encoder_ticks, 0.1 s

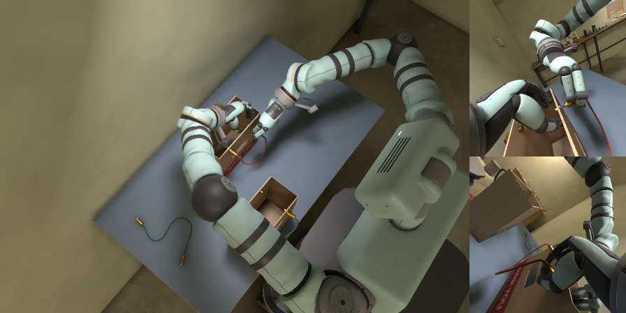R joints 57 65 -51 117 113 -41 -31, 451 -75 163, 22 36 -91, 2 93 38, 2, tips 15 28 90, 15 48 91, 5 38 53. L joints 119 25 -128 70 10 57 83, 496 -80 178, -33 -22 -92, -8 97 -21, 32, tips 13 -17 104, 18 -62 105, 3 -62 105. Torso joints 232. Base. Camera 172 406 1310, 23 -31 -92, -80 -60 0
2699,2784,1464,3383,3330,1580,1695,2,15,28,90,15,48,91,5,38,53,3401,2337,594,2843,2158,2699,2995,32,13,-17,104,18,-62,105,3,-62,105,232,0,0,2048

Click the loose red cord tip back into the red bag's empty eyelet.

2698,2781,1466,3377,3333,1578,1689,0,15,37,87,17,40,87,5,38,53,3399,2339,596,2855,2162,2686,2993,32,13,-17,104,18,-61,105,3,-62,105,232,0,0,2048
